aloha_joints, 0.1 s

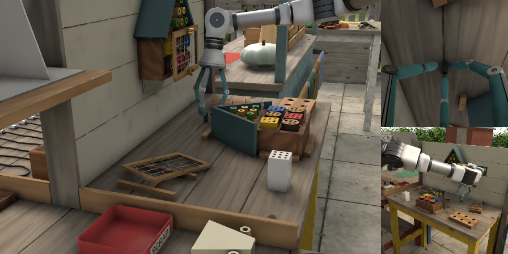R joints 45 67 -46 65 -92 76 46, 562 -510 883, 16 20 -97, -56 82 8, 30, tips 0 -21 199, 18 11 200, -18 11 200. Torso joints 421. Base. Camera 738 820 1310, -9 -94 -34, -99 10 -2
[0.778, 1.168, -0.800, 1.133, -1.610, 1.328, 0.803, 0.17, 0.000, -0.021, 0.199, 0.018, 0.011, 0.200, -0.018, 0.011, 0.200, 0.421, 0.000, 0.000, 0.000]

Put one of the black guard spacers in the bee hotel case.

[0.769, 1.163, -0.802, 1.128, -1.611, 1.314, 0.800, 0.17, 0.000, -0.021, 0.199, 0.018, 0.011, 0.200, -0.019, 0.011, 0.199, 0.421, 0.000, 0.000, 0.000]
